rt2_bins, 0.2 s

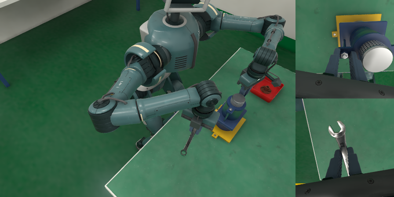R 360 -273 233, 0 0 -100, 98 22 0, 13. L 405 48 190, 0 -1 -100, -26 -97 1, 21. Base. Camera 488 -670 912, -41 45 -79, 74 68 0

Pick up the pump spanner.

0 128 128 128 128 128 128 255 128 129 128 129 130 217 206 128 128 128
